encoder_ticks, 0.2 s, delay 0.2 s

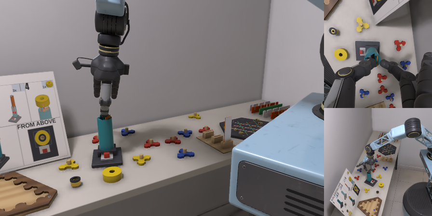R joints -33 43 -45 109 54 40 -5, 737 5 166, 17 5 -98, 77 -63 11, 8, tips 0 -17 175, 30 115 166, 0 15 178, -30 114 166. Torso joints 484. Camera 39 507 424, 64 -71 -30, -75 -66 -2
1670,2536,1532,3285,2665,2508,1986,8,0,-17,175,30,115,166,0,15,178,-30,114,166,484

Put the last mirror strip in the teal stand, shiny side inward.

1667,2502,1509,3327,2621,2497,1950,14,0,-19,175,30,124,157,0,18,178,-30,123,158,484
